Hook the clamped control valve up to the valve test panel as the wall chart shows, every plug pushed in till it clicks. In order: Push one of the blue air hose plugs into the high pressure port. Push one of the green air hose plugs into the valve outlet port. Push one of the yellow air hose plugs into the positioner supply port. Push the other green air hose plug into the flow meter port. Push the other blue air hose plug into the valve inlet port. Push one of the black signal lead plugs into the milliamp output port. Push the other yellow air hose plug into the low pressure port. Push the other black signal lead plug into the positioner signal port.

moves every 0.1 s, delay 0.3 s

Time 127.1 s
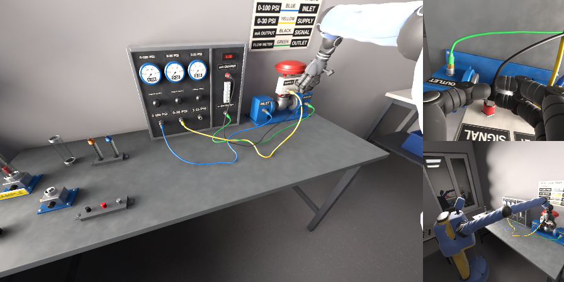C537 R634576475494598520410503456005t500485660i515512660m485512662e619498347 E497536

Rt500494498i500509499m500508497
Rt500491500i500512500m500512498
Rt500490501i500512501m500513500
Rt500494500i500506501m500507501
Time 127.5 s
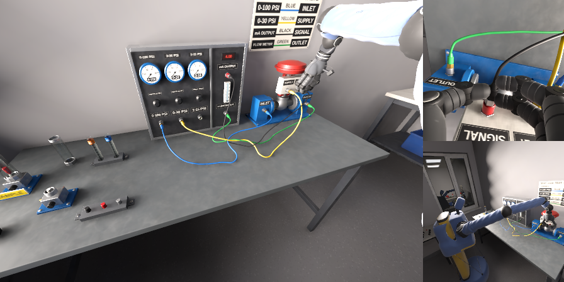C537 R634576475493598520410503456006t500484660i515513659m485512661e620498346 E497536

Rt500498499m500502500
R500499497t500501499
R501499496i500499500
R501498496
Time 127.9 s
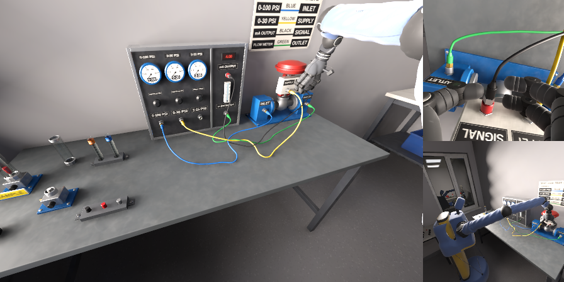C537 R634576475493598520411503455027t500474659i515524660m485524660e620497346 E497536

hold
R499498497
hold
hold
